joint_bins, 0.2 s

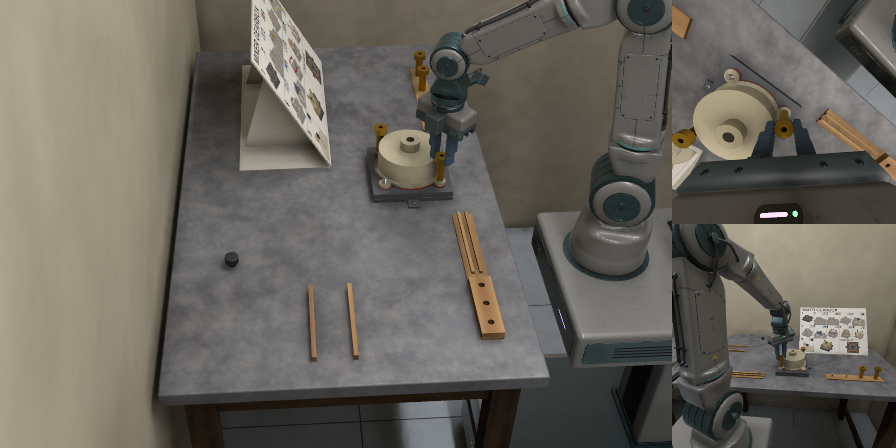R joints 18 0 -6 126 -1 54 115, 374 -140 95, 1 -1 -100, -67 75 -1, 25. Torso joints 410. Base. Camera 657 1277 1161, -4 -75 -66, -100 5 0

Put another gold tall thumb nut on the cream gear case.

128 128 128 128 129 128 206 0 128 128 128 128
